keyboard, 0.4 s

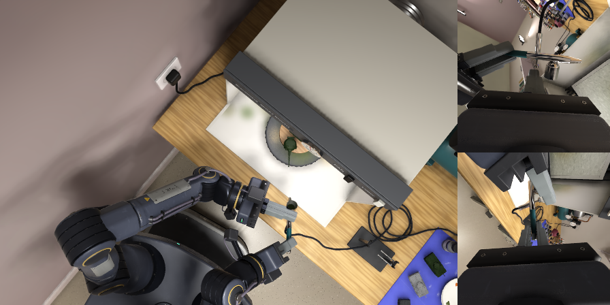R 138 969 -140, 69 65 31, 52 -75 41, 11. L 145 965 -72, 94 -9 -34, 33 51 79, 0. Camera 1190, 0 100 8, 100 0 0

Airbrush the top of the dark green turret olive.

R> d1 f1 x11 L> a1
